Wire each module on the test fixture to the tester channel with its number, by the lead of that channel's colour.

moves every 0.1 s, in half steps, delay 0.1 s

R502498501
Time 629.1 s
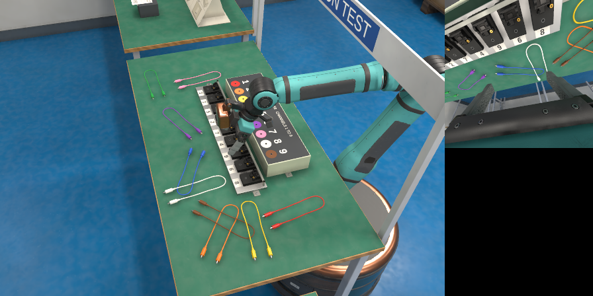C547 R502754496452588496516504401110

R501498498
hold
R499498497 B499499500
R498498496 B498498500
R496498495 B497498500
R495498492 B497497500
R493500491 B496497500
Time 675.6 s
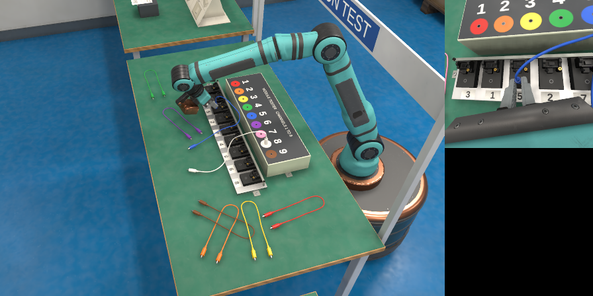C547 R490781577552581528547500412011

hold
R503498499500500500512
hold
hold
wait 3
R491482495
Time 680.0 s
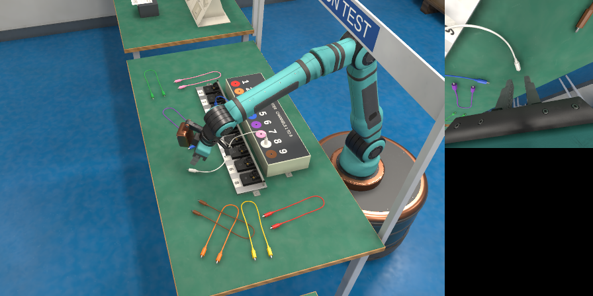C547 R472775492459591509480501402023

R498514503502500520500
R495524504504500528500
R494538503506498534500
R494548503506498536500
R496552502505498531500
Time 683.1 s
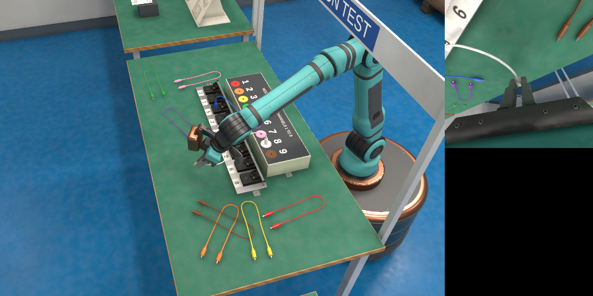C547 R479769482450586510481501402011

R602438407487496427500
R596450429487496427500
R585464455487496427500
R569480494487498427500
R554496527488498426500
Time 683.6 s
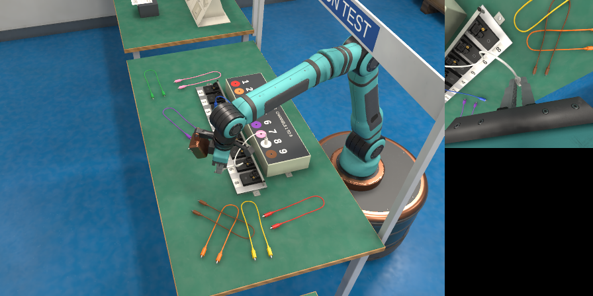C547 R496759466490599504483502401011

R545512554487498427500
R539524567486498429500
R538532569488498437500
R534536564490500446500
R527530549495500462500
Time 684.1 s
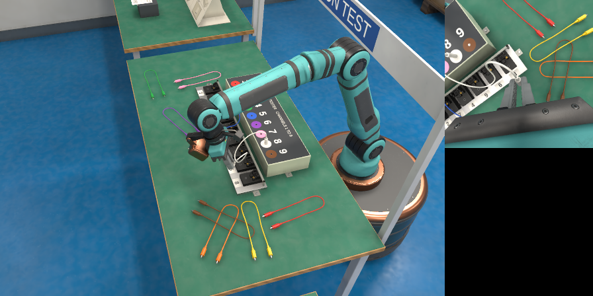C547 R507760473541591494486500401011

R519522535496500475500
R513512522
R508508514498500492500
R504502509500500496500
R501500505
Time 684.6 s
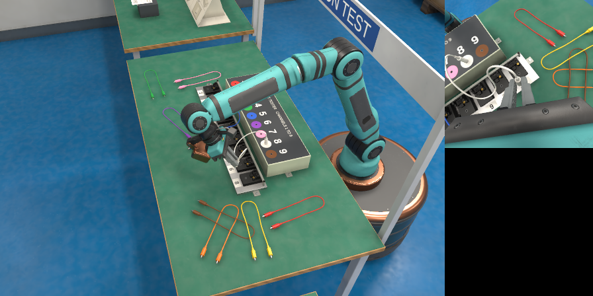C547 R511765480557582492486500401011

hold
hold
hold
R529498498
R551502496
R561510495
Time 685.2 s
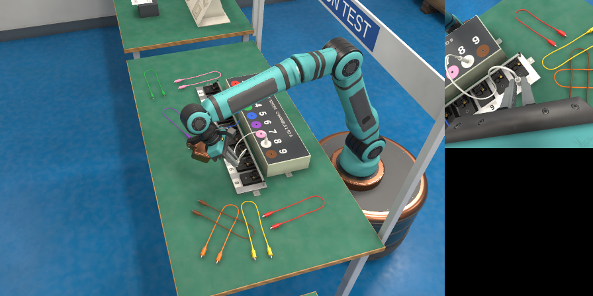C547 R511765480558581492486500401011

R551522496
R532542498
R516558500
R508558502
R503548502
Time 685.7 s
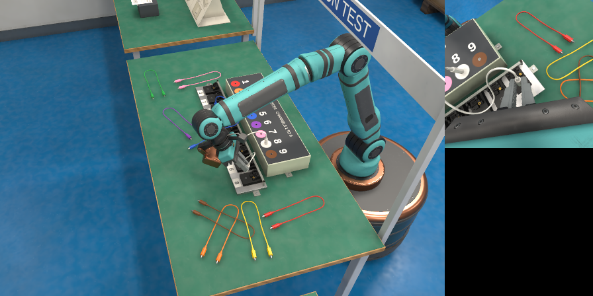C547 R520772479558581492486500401011

R502536504
R501526503
R495518504
R489510503
R488510505
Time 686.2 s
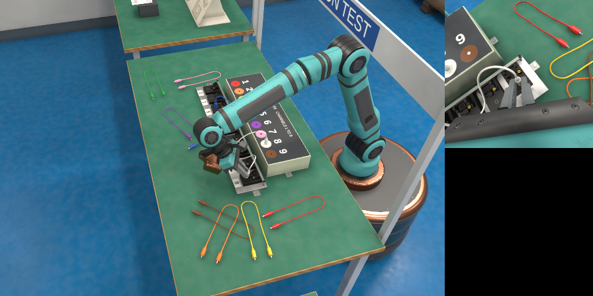C547 R520779479558581492486500401011

R489512503
R494518503
R499522502
hold
hold
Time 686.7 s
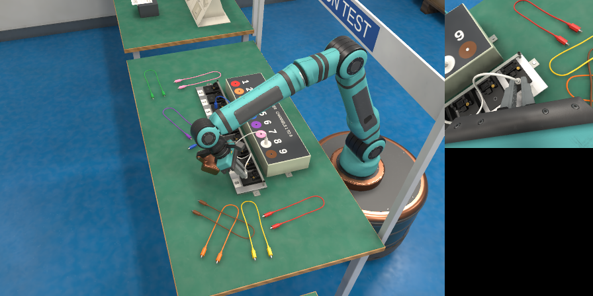C547 R519780479559580491486500401011

hold
R503514502
R506508501
R510508499
R512510500
R512514500
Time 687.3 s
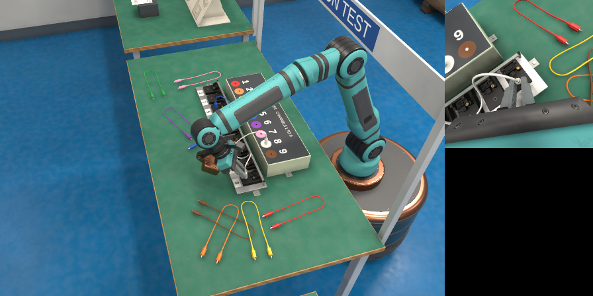C547 R519780479558581492486500401011

R512518500
R506518501
R503516502
hold
hold
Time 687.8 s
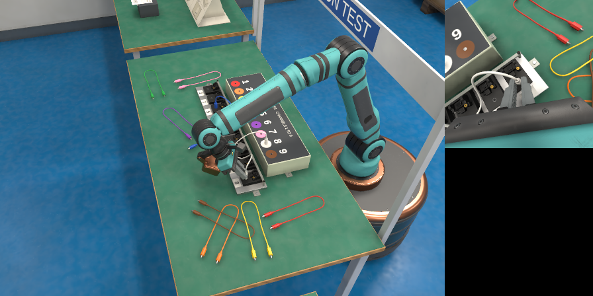C547 R519781479558581492486500401011

R503502502
R503494502
R503492502
hold
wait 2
R502496504
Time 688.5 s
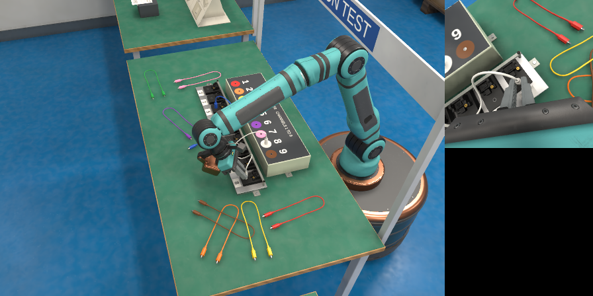C547 R519781479558581492486500401011

hold
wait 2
R502496501500500500513
hold
hold
R501498503
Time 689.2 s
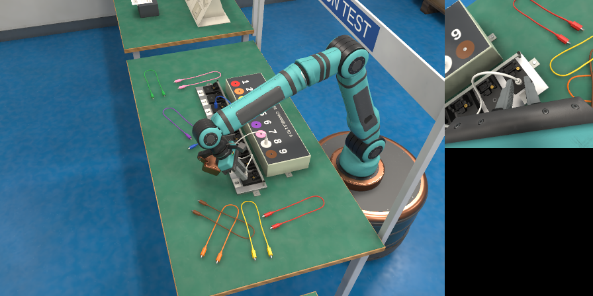C547 R519781479557581492486500401024

R501498503
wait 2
R494482503
R481464505499500497500
R459436506
R439410508500500500500
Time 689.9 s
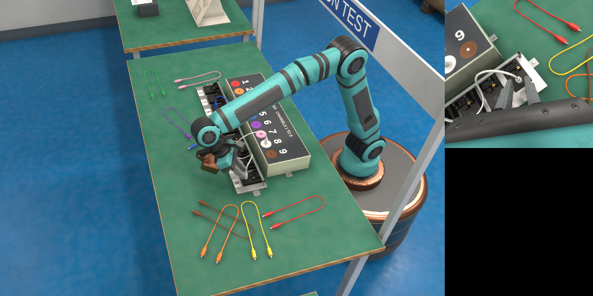C547 R518778479558581492486500401024

R424388511498500503500
R416376516496500507500
R418388524488494512500
R428406532479488516500
R445438542469474521500
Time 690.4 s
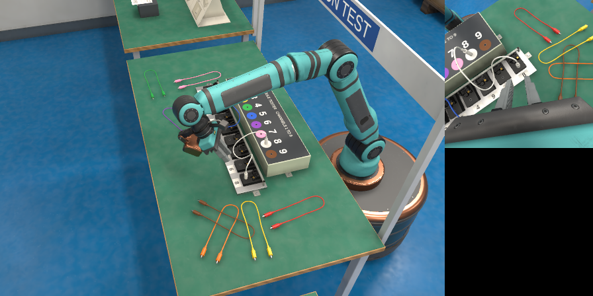C547 R502758482555583490488496401024

R455468552461464523500
R464490560455454525500
R469502563453450524500
R470506566455446522500
R471508569457444521500
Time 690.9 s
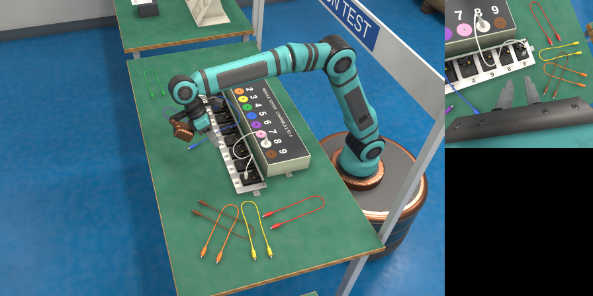C547 R493753492546586479517469407024

R470510570458442519500
R467512571461440519500
R467512571461440519500
R467514571461440519500
R467514571461440519500
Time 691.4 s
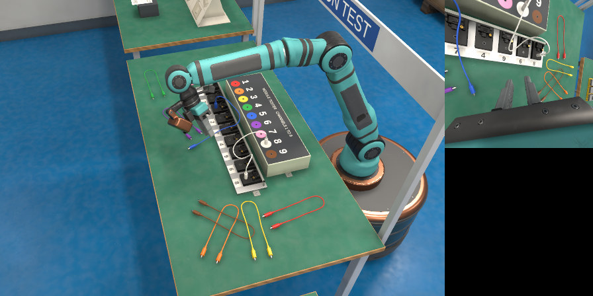C547 R487755506544585473556450434024

R470516570463440520500
R470518570462440521500
R471520569462442524500
R471522569461442526500
R474522568463442527500
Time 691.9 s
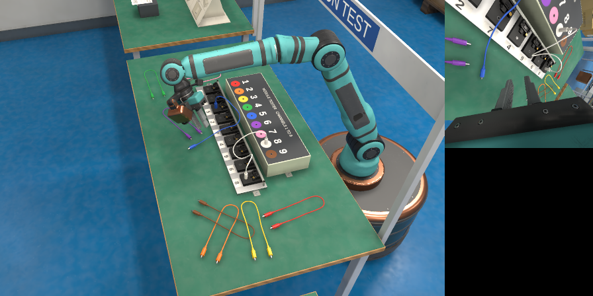C547 R480759520544584468582448477024

R475526569462442529500
R476528567464442530500
R480530569465444532500
R483534569465444532500
R485538568466446533500
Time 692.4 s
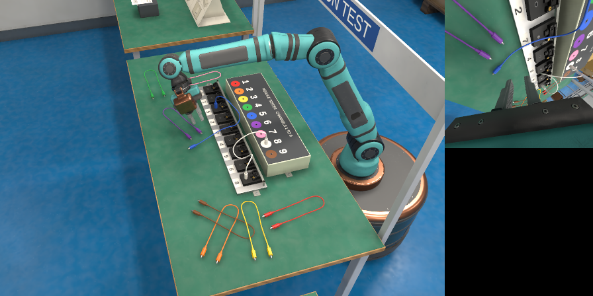C547 R475765534540584463591466523024

R489540566468446534500
R493538559472452532500
R497534549476460528500
R500524535483472520500
R501516522490482513500
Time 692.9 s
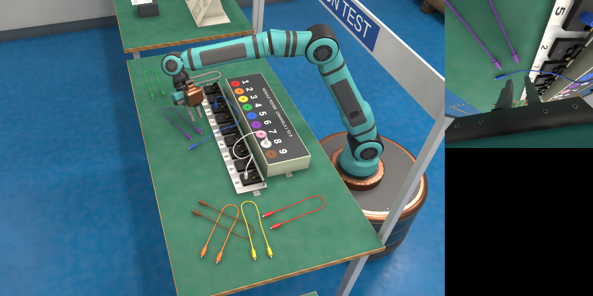C547 R473773546535584459582494557024

R502508513496490507500
R500504507498494503500
R502500504499496502500
R502498501499498502500
hold
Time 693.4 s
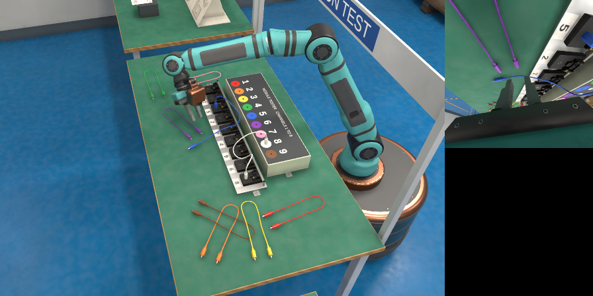C547 R473775548534584458578500563024

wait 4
R502498497
R503498495
hold
hold
hold
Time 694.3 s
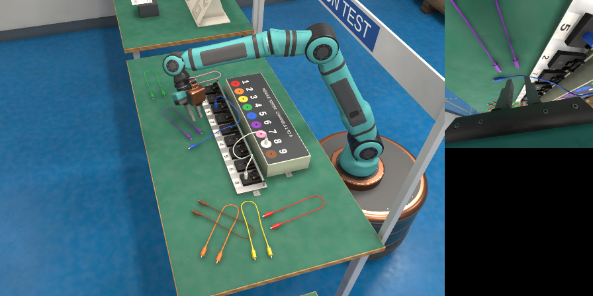C547 R473775548534584458578500563024

hold
R503500499497500498500
R504504498492500493500
R505514496486500489500
R506524494478500482500
R507538492474500478500
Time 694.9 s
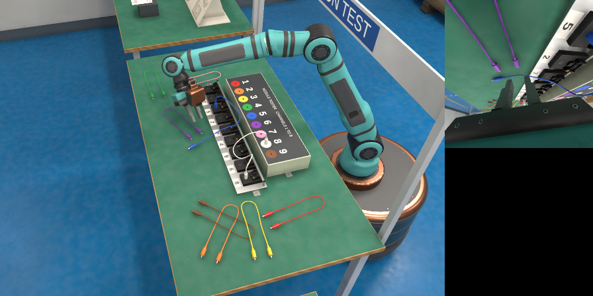C547 R473777547537581454578500563024

R507550492470498475500
R504554493475498480500
R503552495481500484500
R504540498489500491500
R504528498
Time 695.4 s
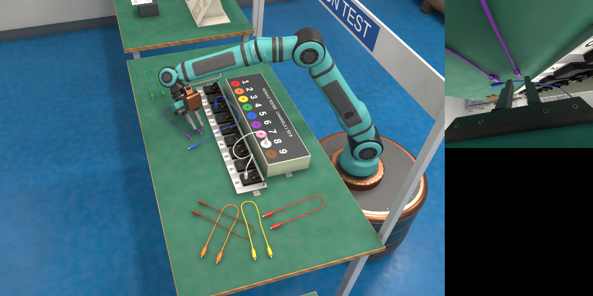C547 R474787546548566442577500563024

hold
hold
R501500498
R501500498500500500476
hold
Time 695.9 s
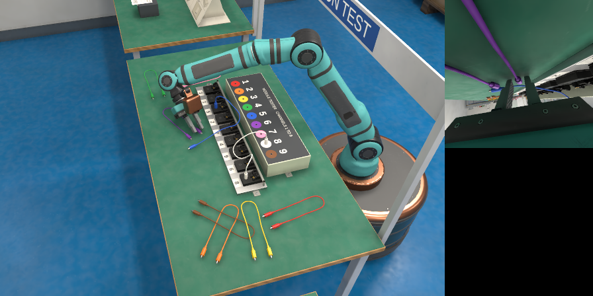C547 R474790546549564441577500563023

R503498499
hold
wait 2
R501482498
R501464494503502499500
R500430481510506494500
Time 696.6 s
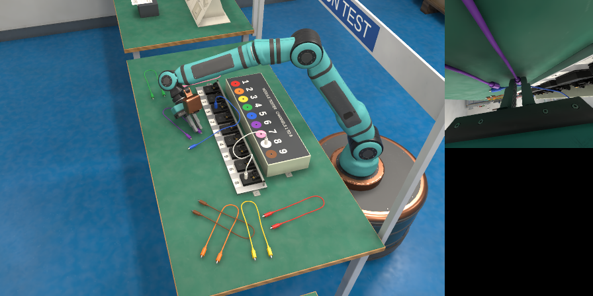C547 R474789546549564441577500563011

R499402467519512488500
R495388446532520482500
R493390429542530476500
R498404417549536473500
R502418418551540472500
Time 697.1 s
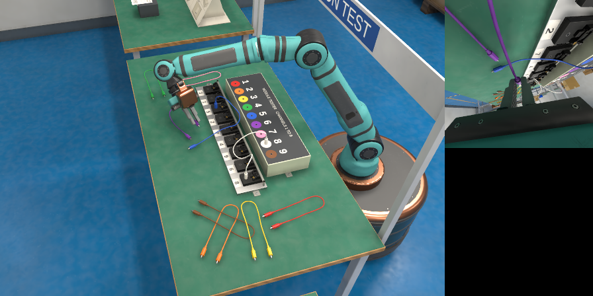C547 R472770538549569447583480552011

R511434423553540473500
R517446429555542474500
R524458433554544476500
R527464435554544479500
R532472438553546480500
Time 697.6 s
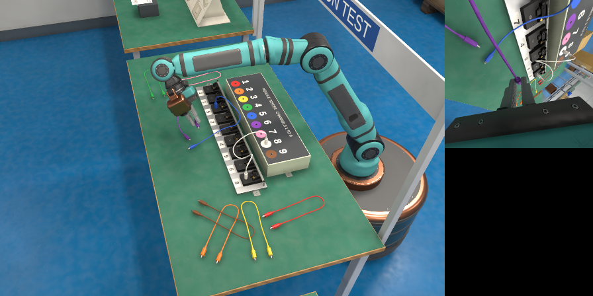C547 R475759523549578461587452514011

R535476441554546483500
R539482442553546485500
R544486442554546488500
R548490442554546488500
R553496443554548490500
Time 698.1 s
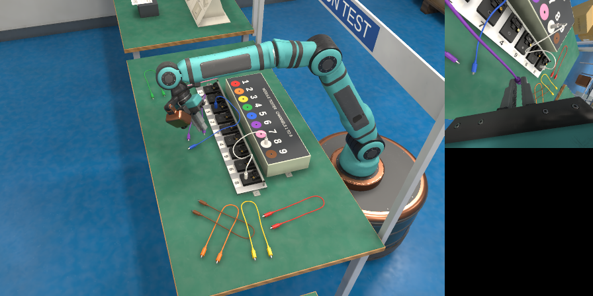C547 R482755511549584476577446467011

R556500445556548491500
R559506447555548493500
R563512449557546494500
R563520453556546496500
R561526460556544496500
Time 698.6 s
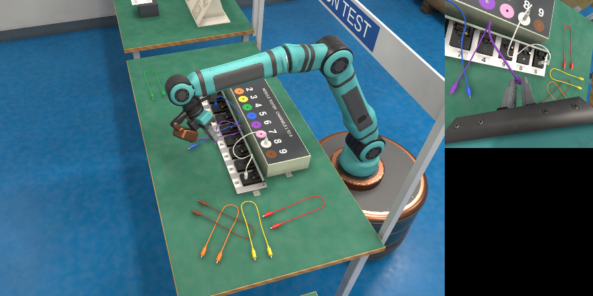C547 R493756499549587494557463426011

R562532467555544498500
R556534475549538499500
R547532484544532500500
R534524490532522501500
R522516494521514501500
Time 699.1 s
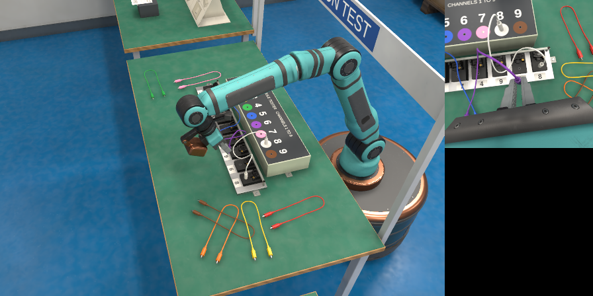C547 R504763493550586511533493406011

R514508499512508500500
R509504501
R506502501503502499500
hold
hold
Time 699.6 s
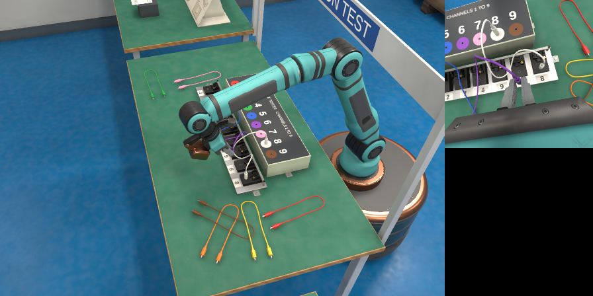C547 R506765493551585515528500404011

hold
hold
hold
R501496503
R500496504
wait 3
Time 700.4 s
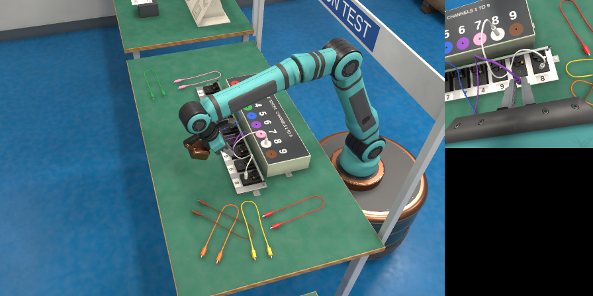C547 R506765493551585515528500404011

R526498511
R548500517
R556510519
R548522517
R528544512
R515558506
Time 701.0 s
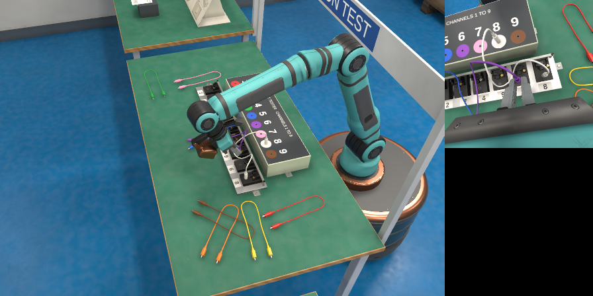C547 R513767495551585515528500404011

R507556504
R503548502
R503536502
R502528501
R497518501
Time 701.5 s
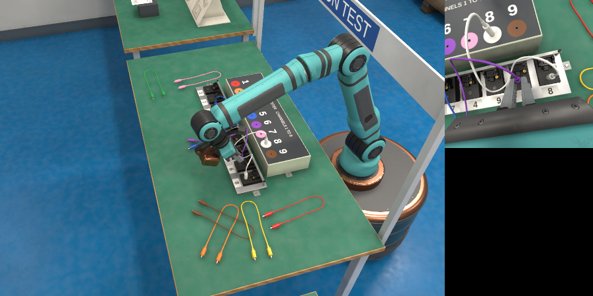C547 R515778496551585515528500404011

R493510500
R493508500
R493512500
R495516501
R495520501
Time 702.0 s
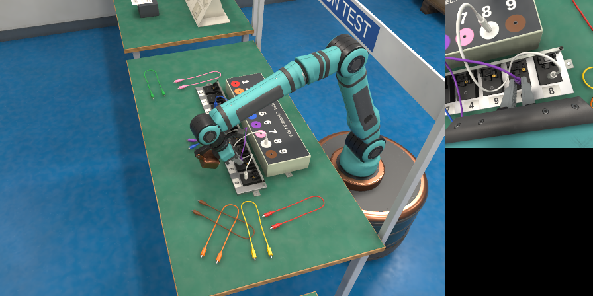C547 R514780495552584515528499404011

R496520502
hold
hold
hold
R501502503
R501494503
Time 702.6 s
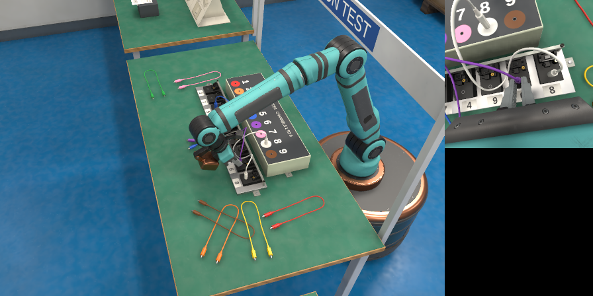C547 R514782495553584515528499404011

hold
R501492503
hold
hold
R502496501500500500500
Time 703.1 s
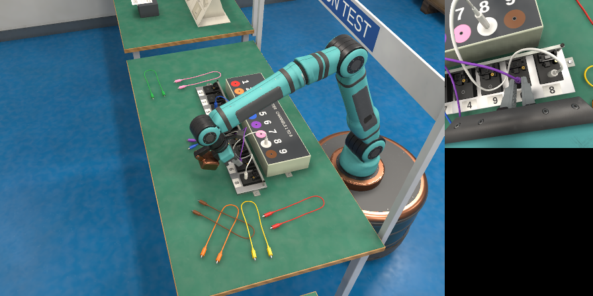C547 R514782495551585515528499404011

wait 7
R502498501500500500513
hold
hold
R501498503
hold
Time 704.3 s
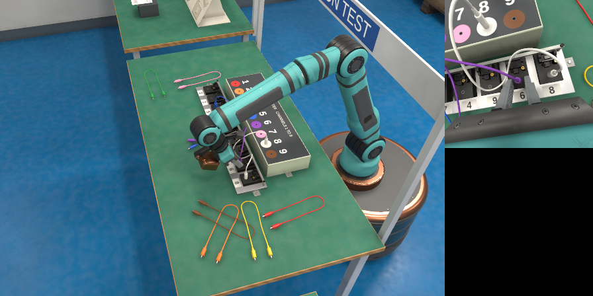C547 R514782495551584515528500404024

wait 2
R493482500
R482464499501500503500
R463432492500502504500
R447406487497502505500
R434384482496500507500
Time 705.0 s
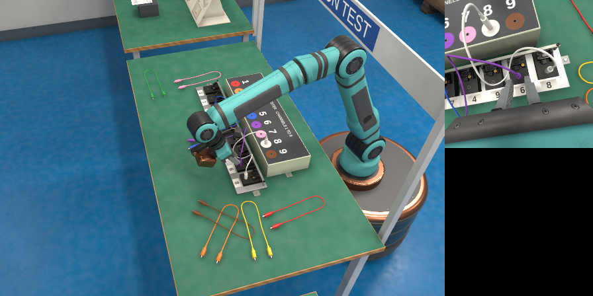C547 R510776494550585515528500404024

R429376479495500509500
R438382471495500516500
R457396458496498523500
R490416431497494533500
R519436405500492539500
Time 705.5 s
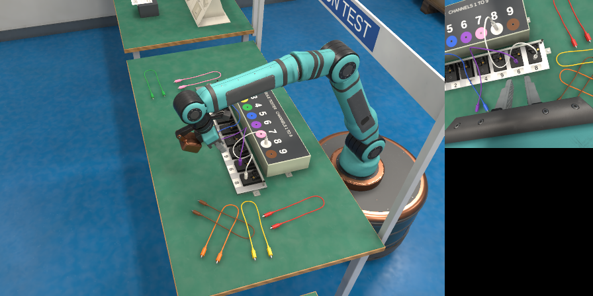C547 R498754488542590512528500404024

R545458380502490543500
R560474371502490543500
R571492365502488543500
R577504366501488545500
R584522373496488546500
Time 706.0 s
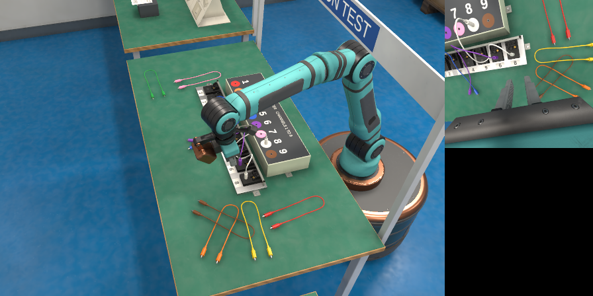C547 R507747464513598516533511406024

R592538385490490548500
R596562408482490550500
R599582431474488552500
R599596459464486553500
R595598482458486552500
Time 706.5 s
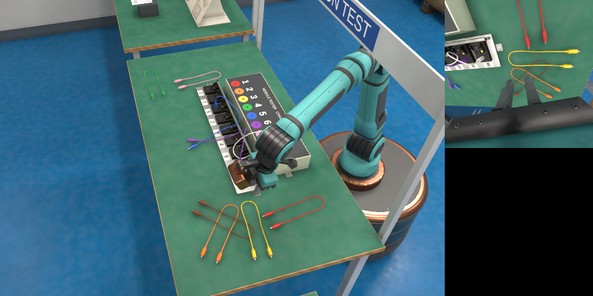C547 R525758443478597507536515408024

R583586501456488546500
R569570513460490537500
R549548515470492527500
R531530514479494516500
R520516509488496509500
